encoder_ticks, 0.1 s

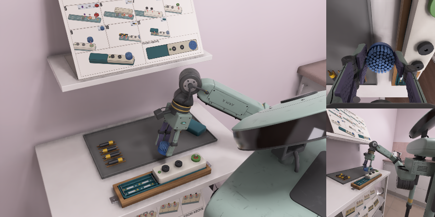R joints 90 102 -55 116 -53 99 -30, 562 -116 936, 12 28 -95, -93 37 -1, 46. Torso joints 495. Base. Camera 38 475 1611, 56 -62 -55, -73 -68 1
3071,3203,1423,3371,1446,3176,1711,46,495,0,0,2048

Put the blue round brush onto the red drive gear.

3146,3270,1461,3393,1496,3248,1685,40,496,0,0,2048
